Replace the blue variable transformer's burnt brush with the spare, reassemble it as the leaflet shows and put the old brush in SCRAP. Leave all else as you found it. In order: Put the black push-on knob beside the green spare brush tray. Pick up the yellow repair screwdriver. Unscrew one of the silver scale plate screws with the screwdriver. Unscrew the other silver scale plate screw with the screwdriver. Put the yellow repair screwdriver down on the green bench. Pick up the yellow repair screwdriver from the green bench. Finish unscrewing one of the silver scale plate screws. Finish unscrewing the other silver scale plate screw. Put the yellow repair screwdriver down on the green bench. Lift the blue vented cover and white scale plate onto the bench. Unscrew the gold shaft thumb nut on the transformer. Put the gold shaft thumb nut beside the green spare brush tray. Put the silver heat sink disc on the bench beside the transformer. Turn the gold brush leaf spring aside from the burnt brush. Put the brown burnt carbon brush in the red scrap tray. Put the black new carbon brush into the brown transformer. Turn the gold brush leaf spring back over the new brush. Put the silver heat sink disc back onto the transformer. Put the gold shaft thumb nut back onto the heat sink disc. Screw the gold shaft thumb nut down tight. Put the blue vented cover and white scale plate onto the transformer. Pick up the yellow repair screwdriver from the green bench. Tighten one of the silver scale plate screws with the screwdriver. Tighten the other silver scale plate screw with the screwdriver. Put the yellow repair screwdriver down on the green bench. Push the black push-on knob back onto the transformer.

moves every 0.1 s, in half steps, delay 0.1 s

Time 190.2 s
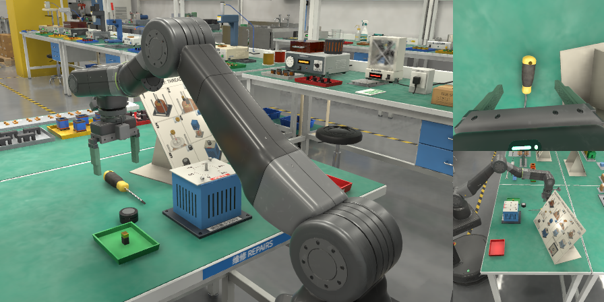C519 R431602515500600500560500580110e480518444

R583442438500444500500
R588442443500444500500
R589442447498444500500
R591440449498444498500
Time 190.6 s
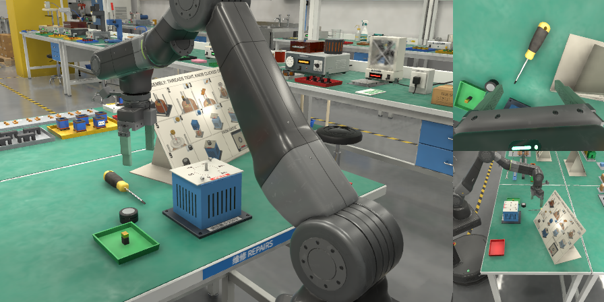C519 R449590503499600500523500597110e494498432

R593448450498444498500
R597464448498444498500
R603480451498444500500
R608492456500446500500
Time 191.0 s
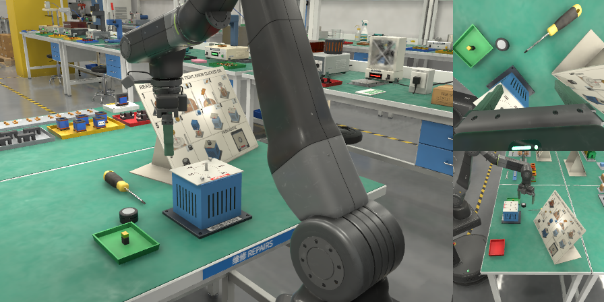C519 R469581492500600499481501598110e509486421

R611496461500446498500
R613498465500444498500
R591500472498454498500
R553502482498472498500
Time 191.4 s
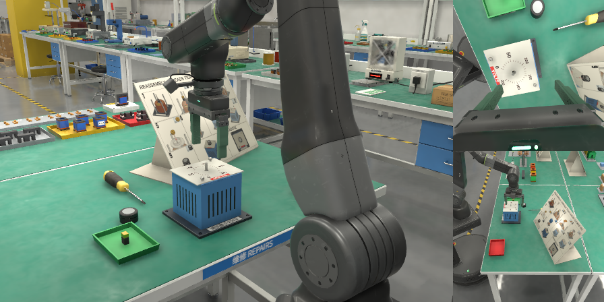C519 R493580485500600499444501583110e523478411

R522502491500488498500
R509500495
R504498499500498500500
hold
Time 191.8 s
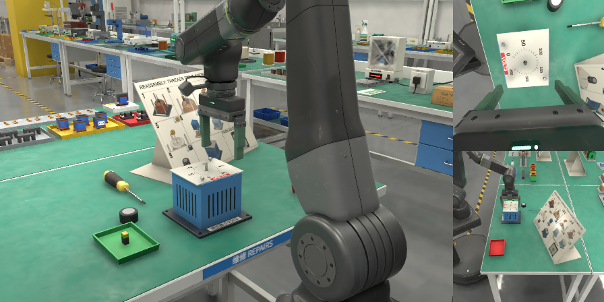C519 R498581483501600499437502577110e526477408

hold
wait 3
R498500498
hold
hold
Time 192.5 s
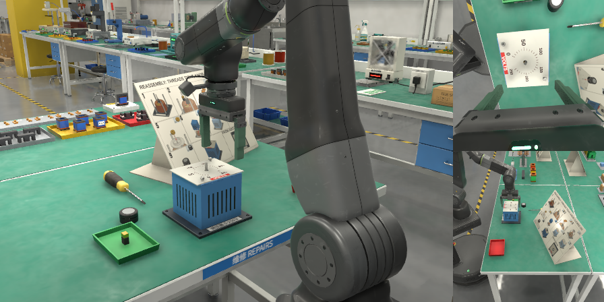C519 R498581484501600498436502577110e526477409

hold
R500502498
R500506498
R501512496500502500500
R503516496
